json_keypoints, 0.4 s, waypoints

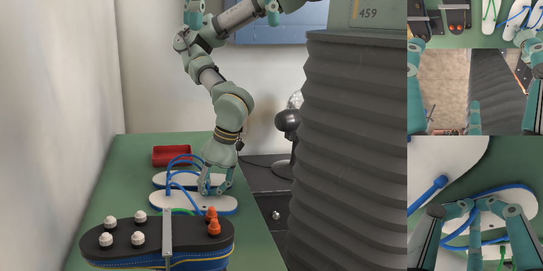R 312 -283 809, 19 -17 -97, 27 96 -11, 6, tips 0 -10 145, 9 5 144, -11 6 145. L 445 -80 1242, 0 0 -100, 0 -100 0, 142, tips 0 82 147, 71 -41 147, -71 -41 147. Base. Camera 774 336 1257, -55 -76 -36, -81 59 0
{"right": {"points": [288.8, -263.2, 925.1, 308.2, -295.5, 810.5, 315.1, -270.9, 807.6], "thumb": [0.0, -10.1, 145.5], "index": [8.6, 4.8, 144.5], "middle": [-11.2, 6.0, 144.9]}, "left": {"points": [445.0, -79.9, 1361.9, 444.9, -160.9, 1241.8, 444.8, 1.2, 1242.0], "thumb": [0.0, 82.0, 146.6], "index": [71.1, -41.0, 146.5], "middle": [-71.1, -41.1, 146.5]}, "base": [0.0, 0.0, 0.000]}

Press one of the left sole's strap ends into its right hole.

{"right": {"points": [290.6, -262.5, 927.6, 309.7, -292.3, 812.5, 315.1, -273.2, 810.2], "thumb": [0.0, -7.1, 143.4], "index": [4.4, 2.4, 141.9], "middle": [-6.3, 3.6, 142.9]}, "left": {"points": [445.9, -80.4, 1361.5, 445.8, -161.4, 1241.4, 445.7, 0.7, 1241.6]}, "base": [0.1, -0.1, 0.000]}
